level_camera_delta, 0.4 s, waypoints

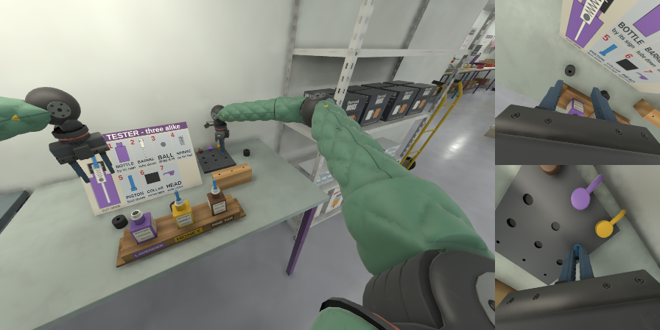R -147 491 865, 0 100 0, 6 0 100, 8. L -470 328 411, 0 100 0, 69 0 72, 54. Base. Camera 540, 0 58 82, 100 -1 0

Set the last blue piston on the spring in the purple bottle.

R500475499500500500498 L500500500 B500500500
